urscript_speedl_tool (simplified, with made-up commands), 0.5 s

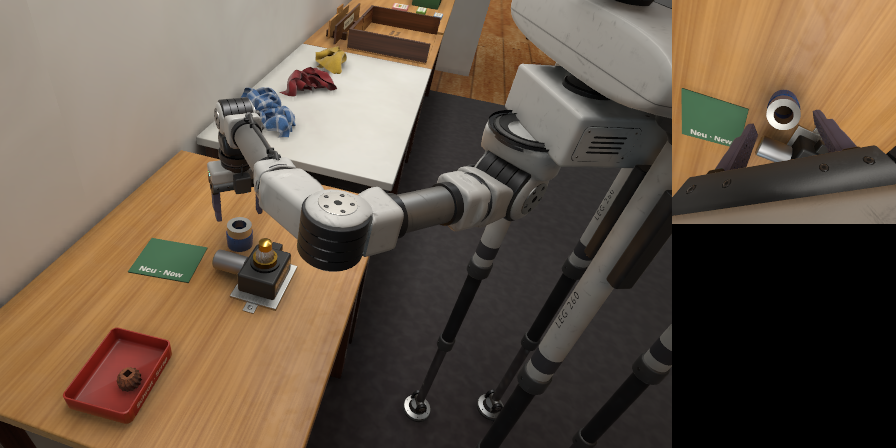R -148 623 785, 0 100 0, 91 0 42, 78. Base. Camera 718, 6 63 77, 99 -10 0

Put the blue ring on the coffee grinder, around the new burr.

speedl(in_tool([-0.002, -0.001, 0.032, 0.00, 0.00, 0.00]), a=5)
rq_move(73)
set_base([0.000, 0.000, 0.000])
